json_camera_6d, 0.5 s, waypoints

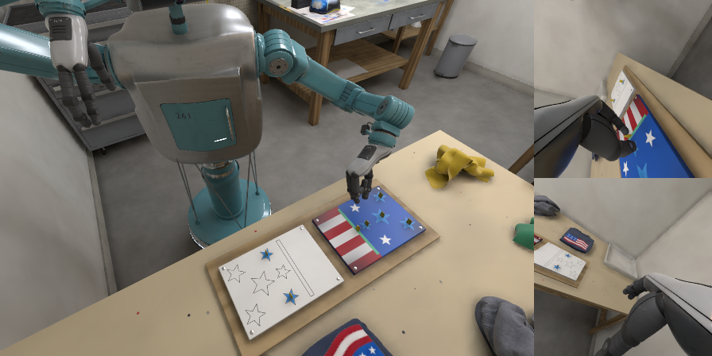R -313 -146 488, 2 66 75, 12 74 -66, 96, tips 15 -12 123, 21 106 124, 4 106 125. L 246 49 673, 16 90 40, 83 -34 44, 5, tips 15 -32 125, 15 -62 126, 7 -43 74. Camera 615, -2 -66 -75
{"right": {"position": [-0.313, -0.146, 0.488], "rotation": [0.993, -0.103, 0.059, 0.117, 0.742, -0.660], "gripper": 0.096, "thumb": [0.015, -0.012, 0.123], "index": [0.021, 0.106, 0.124], "middle": [0.004, 0.106, 0.125]}, "left": {"position": [0.246, 0.049, 0.673], "rotation": [-0.534, -0.258, 0.805, 0.831, -0.339, 0.442], "gripper": 0.005, "thumb": [0.015, -0.032, 0.125], "index": [0.015, -0.062, 0.126], "middle": [0.007, -0.043, 0.074]}}

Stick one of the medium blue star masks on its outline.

{"right": {"position": [-0.313, -0.146, 0.488], "rotation": [0.993, -0.103, 0.060, 0.117, 0.742, -0.660], "gripper": 0.096, "thumb": [0.015, -0.012, 0.123], "index": [0.021, 0.106, 0.124], "middle": [0.004, 0.106, 0.125]}, "left": {"position": [0.319, 0.023, 0.702], "rotation": [-0.520, -0.264, 0.812, 0.839, -0.336, 0.428], "gripper": 0.006, "thumb": [0.015, -0.032, 0.125], "index": [0.015, -0.061, 0.126], "middle": [0.006, -0.043, 0.074]}}
